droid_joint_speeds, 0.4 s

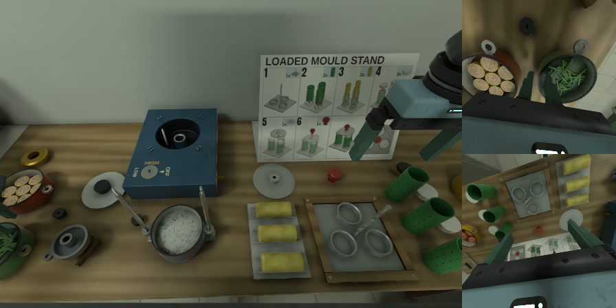R joints 127 59 -82 121 -76 102 -116, 410 -267 1055, 0 0 -100, 0 100 0, 110. L joints -41 89 52 110 -96 77 -71, 374 516 856, -1 1 -100, -100 1 1, 22. Torso joints 417. Base. Head 0 50. Camera 185 0 1320, 64 0 -77, 0 -100 0

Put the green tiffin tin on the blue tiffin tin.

[0.00, 0.00, 0.00, 0.00, 0.00, 0.00, 0.00, 0.00, -0.02, 0.02, -0.04, -0.01, -0.01, -0.07, 0.01, 0.80, 0.000, 0.000, 0.000, 0.000, 0.00, 0.00]
